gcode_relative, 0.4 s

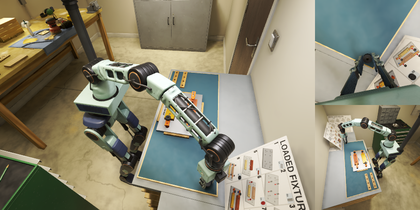R 630 -322 39, 0 0 -100, 73 68 0, 30. Base. Camera 549 -608 786, -23 66 -72, 96 25 -8

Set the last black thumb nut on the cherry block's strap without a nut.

G91 G1 X-8.2 Y34.9 Z58.9 A0.0 B-0.2 C26.0 S21.8
